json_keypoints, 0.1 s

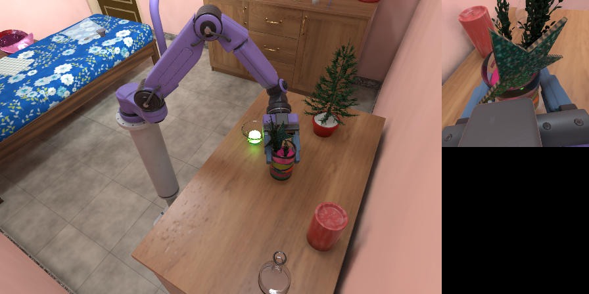R 568 -12 93, 46 -80 -39, -87 -50 0, 64. Camera 698 -471 654, -39 55 -74, 85 52 -7
{"arm": {"points": [513.6, 84.0, 139.9, 604.6, 8.7, 93.0, 532.1, -32.7, 93.0]}}

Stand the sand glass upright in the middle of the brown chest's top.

{"arm": {"points": [505.1, 95.3, 132.9, 592.0, 17.9, 86.0, 528.3, -18.7, 86.0]}}
